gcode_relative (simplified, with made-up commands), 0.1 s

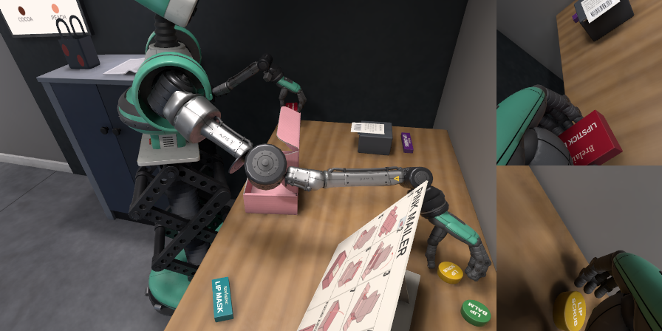R 593 -618 24, -22 -38 -90, 87 -50 0, 59, tips 15 9 124, 21 83 125, 4 83 125, -12 85 122, -27 77 109. L 476 185 92, 0 0 -100, -94 34 0, 45, tips 15 -14 124, 21 -74 126, 3 -74 125, -13 -74 121, -27 -90 109. Base. Camera 114 -975 649, 10 82 -57, 98 -19 -9

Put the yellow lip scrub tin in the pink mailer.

T1 G91 G1 X0.0 Y0.0 Z0.0 A0.0 B0.0 C0.0 S51.2
T1 M100 (thumb) 0.0 1.3 0.0
T1 M100 (index) 0.0 -1.6 0.0
T1 M100 (middle) 0.0 -1.6 0.0
T1 M100 (ring) 0.0 -1.6 0.0
T1 M100 (little) 0.0 -2.3 0.0
T2 G91 G1 X0.0 Y0.0 Z0.0 A0.0 B0.0 C0.0 S30.4
